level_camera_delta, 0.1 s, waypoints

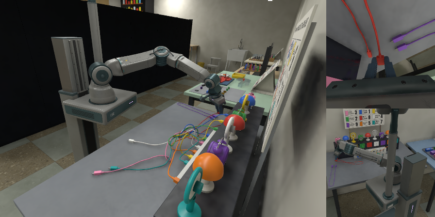R 381 450 960, 40 91 11, -30 1 95, 17. Camera 526, 2 42 91, 100 -4 0

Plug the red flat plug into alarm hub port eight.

R399445499500534500483
